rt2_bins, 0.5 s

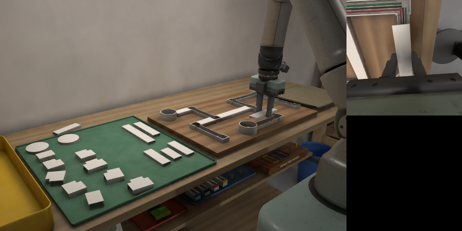R 460 -273 76, 0 0 -100, -100 -4 0, 29. Camera -166 642 477, 72 -58 -37, -63 -78 1

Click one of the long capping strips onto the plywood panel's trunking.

0 127 119 121 128 127 120 209
